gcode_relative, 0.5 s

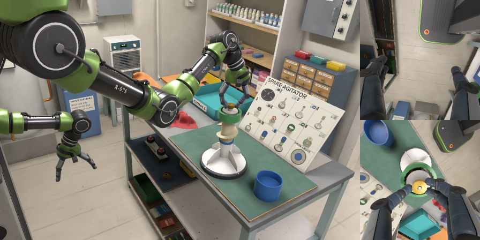R 704 -57 1159, -8 4 -100, -84 53 8, 25, tips 0 -24 145, 12 19 146, -12 18 146. L 152 221 844, 10 0 -99, -99 0 -10, 126, tips 0 75 145, 12 -74 147, -12 -74 147. Base. Camera 33 -791 1645, 45 74 -50, 86 -50 3

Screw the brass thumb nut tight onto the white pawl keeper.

T1 G91 G1 X0.2 Y-0.5 Z0.2 A0.1 B0.2 C-10.0 S5.7
T1 M100 (thumb) 0.0 6.6 -2.2
T1 M100 (index) 0.0 -6.1 -1.8
T1 M100 (middle) 0.0 -6.0 -2.2
